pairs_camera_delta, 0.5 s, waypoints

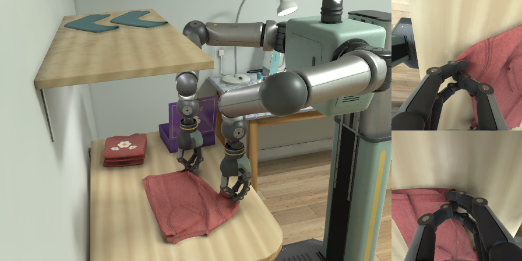R -18 130 1443, 4 91 42, 96 -15 23, 0, tips 0 -6 144, 23 -9 141, 0 9 148, -23 -5 142. L 126 206 1246, 6 91 41, -96 16 -22, 0, tips 0 1 142, 23 10 141, 0 -14 149, -23 10 141. Base. Camera 750, -5 -91 -41

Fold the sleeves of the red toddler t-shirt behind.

R: position x=-1 y=-2 z=-1 grip=+1 thumb thumb_x=+0 thumb_y=+18 thumb_z=-10 index index_x=+0 index_y=-1 index_z=+0 middle middle_x=+0 middle_y=-18 middle_z=-7 ring ring_x=+0 ring_y=-1 ring_z=+0 | L: position x=-9 y=-6 z=-5 thumb thumb_x=+0 thumb_y=-13 thumb_z=-9 index index_x=+0 index_y=+0 index_z=+0 middle middle_x=+0 middle_y=+18 middle_z=-8 ring ring_x=+0 ring_y=+1 ring_z=-1 | base forward=+0 left=+0 turn_left=+0.0
